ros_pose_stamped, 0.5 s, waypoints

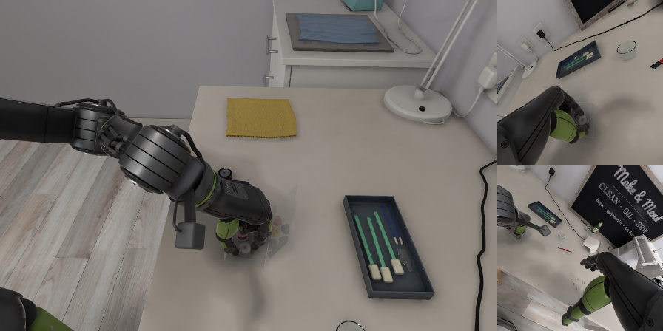R 398 -56 215, 0 0 -100, 100 0 0, 96, tips 15 -12 123, 21 106 124, 4 106 125, -13 107 122, -28 104 102. L 543 189 19, 1 -1 -100, -95 -32 -1, 9, tips 16 -29 125, 15 -63 126, 7 -44 68, -10 -41 61, -21 -40 55. Camera 544 -120 465, 0 75 -66, 100 1 2
right_pose: {position: {x: 0.3978, y: -0.0561, z: 0.2150}, orientation: {x: -0.708, y: -0.707, z: 0.001, w: 0.000}}
right_gripper: {position: 0.0960}
right_thumb: {thumb_x: 0.0149, thumb_y: -0.0120, thumb_z: 0.1231}
right_index: {index_x: 0.0211, index_y: 0.1056, index_z: 0.1242}
right_middle: {middle_x: 0.0039, middle_y: 0.1063, middle_z: 0.1253}
right_ring: {ring_x: -0.0125, ring_y: 0.1067, ring_z: 0.1216}
right_little: {little_x: -0.0282, little_y: 0.1044, little_z: 0.1022}
left_pose: {position: {x: 0.5426, y: 0.1890, z: 0.0187}, orientation: {x: 0.812, y: -0.583, z: 0.006, w: 0.001}}
left_gripper: {position: 0.0089}
left_thumb: {thumb_x: 0.0156, thumb_y: -0.0292, thumb_z: 0.1249}
left_index: {index_x: 0.0154, index_y: -0.0626, index_z: 0.1260}
left_middle: {middle_x: 0.0067, middle_y: -0.0436, middle_z: 0.0681}
left_ring: {ring_x: -0.0096, ring_y: -0.0413, ring_z: 0.0609}
left_little: {little_x: -0.0213, little_y: -0.0399, little_z: 0.0550}

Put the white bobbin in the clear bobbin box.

right_pose: {position: {x: 0.3977, y: -0.0563, z: 0.2150}, orientation: {x: -0.708, y: -0.707, z: 0.001, w: 0.000}}
left_pose: {position: {x: 0.5435, y: 0.1894, z: 0.0224}, orientation: {x: 0.812, y: -0.583, z: 0.006, w: 0.001}}
left_gripper: {position: 0.0141}
left_thumb: {thumb_x: 0.0157, thumb_y: -0.0267, thumb_z: 0.1248}
left_index: {index_x: 0.0153, index_y: -0.0669, index_z: 0.1260}
left_middle: {middle_x: 0.0058, middle_y: -0.0438, middle_z: 0.0723}
left_ring: {ring_x: -0.0096, ring_y: -0.0412, ring_z: 0.0638}
left_little: {little_x: -0.0213, little_y: -0.0389, little_z: 0.0582}
